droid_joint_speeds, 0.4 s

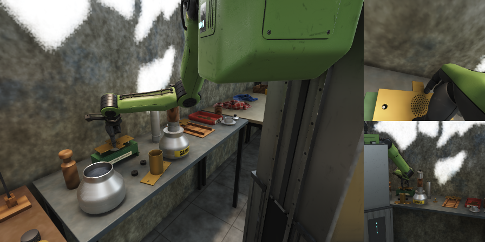R joints -4 39 93 -85 83, 394 -501 114, -2 -4 -100, 18 -98 4, 35, tips 16 13 125, 15 82 126, 6 45 62, -10 43 56. Torso joints 879. Base. Camera 224 304 480, -16 -93 -34, -98 18 -2

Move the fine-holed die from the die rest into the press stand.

[0.01, -0.02, -0.05, 0.04, 0.01, 0.79, 0.000, 0.000, 0.000, 0.000, 0.000, 0.000, 0.000, 0.000, 0.000, 0.000, 0.000, 0.000, 0.000, 0.000, 0.000, 0.000]
